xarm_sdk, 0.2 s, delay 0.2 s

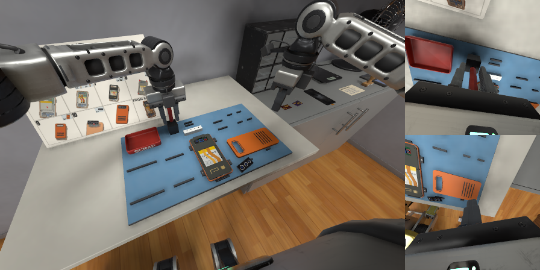R 407 -328 140, 0 0 -100, 58 -81 0, 0. L 516 -13 71, 0 0 -100, 16 -99 0, 32. Base. Head -15 47. Camera 116 -20 405, 65 -17 -74, -26 -97 0
right.set_servo_cartesian([407.4, -328.0, 140.0, 179.9, 0.2, 35.7])
right.set_gripper_position(0)
left.set_servo_cartesian([516.0, -12.9, 70.9, 179.9, -0.2, 9.2])
left.set_gripper_position(247)
base.move(0.0, 0.0, 0.0)
head.move(-14.9, 47.5)

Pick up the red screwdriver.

right.set_servo_cartesian([407.7, -327.8, 140.1, 179.8, 0.1, 35.7])
left.set_servo_cartesian([516.0, -12.9, 70.6, 179.9, -0.2, 9.2])
left.set_gripper_position(118)
base.move(-0.1, -0.1, 0.0)
head.move(-15.0, 47.4)
